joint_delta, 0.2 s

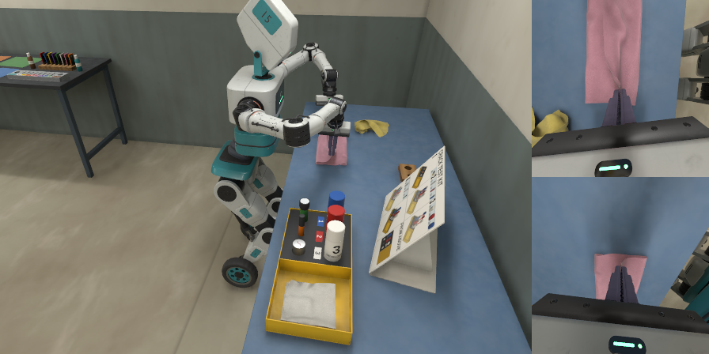R joints 104 44 -98 115 -74 73 -21, 399 -98 59, -1 26 -97, -100 -1 1, 2. L joints 112 56 -107 128 -78 69 -8, 366 150 49, 6 -25 -97, -98 -21 0, 3. Torso joints 280. Base. Camera 414 -1517 888, -18 80 -57, 98 21 -1

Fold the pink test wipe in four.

R485489495475488492485502 L488494496484490493495503 B500500500
